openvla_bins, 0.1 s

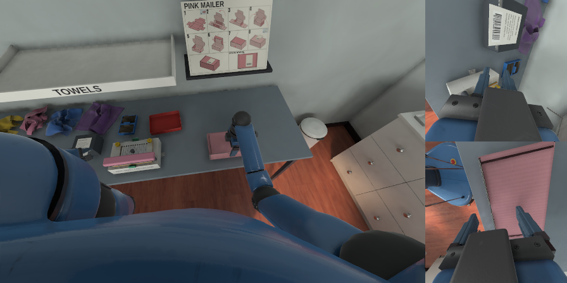R 98 27 842, -10 52 85, -13 -85 51, 86. L -633 59 802, -10 -21 97, 0 -98 -21, 30. Base. Head 10 60. Camera 856, 0 -50 -87

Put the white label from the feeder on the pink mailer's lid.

128 128 128 128 128 128 232 112 133 128 140 129 123 81 128 128 128 128 128
